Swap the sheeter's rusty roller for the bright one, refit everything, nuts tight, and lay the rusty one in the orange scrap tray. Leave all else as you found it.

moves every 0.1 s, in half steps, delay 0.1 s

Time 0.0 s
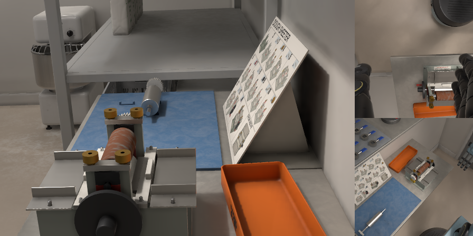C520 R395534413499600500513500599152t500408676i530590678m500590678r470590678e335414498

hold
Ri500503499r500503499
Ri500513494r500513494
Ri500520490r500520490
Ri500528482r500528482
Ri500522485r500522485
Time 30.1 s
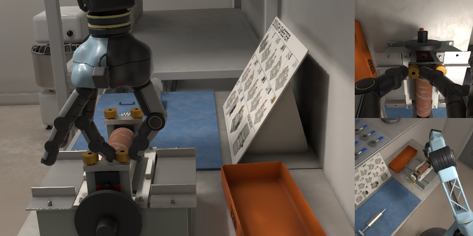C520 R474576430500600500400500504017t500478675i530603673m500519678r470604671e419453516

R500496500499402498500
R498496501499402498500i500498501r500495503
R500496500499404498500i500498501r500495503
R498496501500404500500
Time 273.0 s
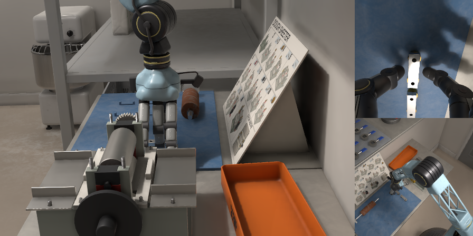C520 R485615530499600500495500400032t500471675i530624657m500527678r470625657e422450546

hold
Rt500505500m500494500
Rt500506500m500494500
Rt500506500m500494500
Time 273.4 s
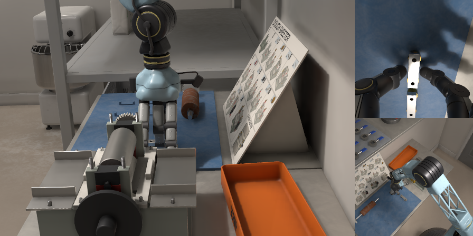C520 R485615530500600500495500400021t500475676i530624657m500520678r470625657e422450546

Rt500506500m500494500
Rt500503499m500495498
Rt500508497i500497503m500487495r500495504
Rt500513494i500493506m500479490r500493506
Rt500515494i500493506m500477490r500493506
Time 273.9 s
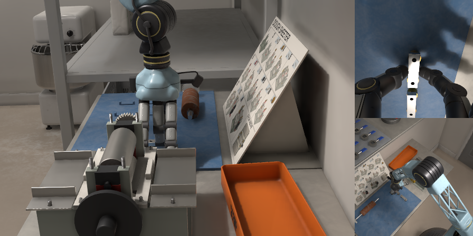C520 R485615530500600500495500400016t500478676i530624657m500517679r470624657e422450546

Rt500515494i500492506m500476490r500492506
Ri500492506r500492506
Ri500492506r500492506
Ri500492505r500492505
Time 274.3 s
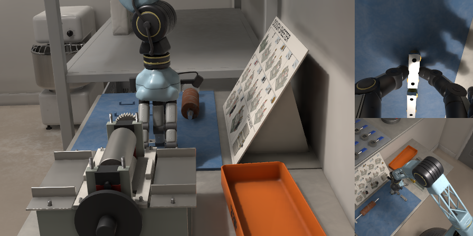C520 R485615530500600500495500400014t500480676i530615665m500517678r470614665e422450546

R500494500i500492505r500492505
R500484500i500493504r500492505
R499466498502490499500i500492504r500492505
R497450500500474497500i500493504r500492504
